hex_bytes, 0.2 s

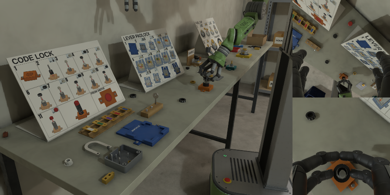R 290 394 1214, -58 79 -20, -32 0 95, 0, tips 18 -9 130, 18 4 130, -18 23 130, -18 -22 130. L -67 52 1162, -1 100 0, -8 0 100, 126, tips 18 74 147, 18 -74 147, -18 -74 147, -18 74 147. Base. Camera 455, 0 38 92, 100 0 0

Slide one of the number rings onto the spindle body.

7FB8068027F87FE80BFF7800800800800800800800800800800800800800800800800800800000800800800800800800800800800800800800800800800
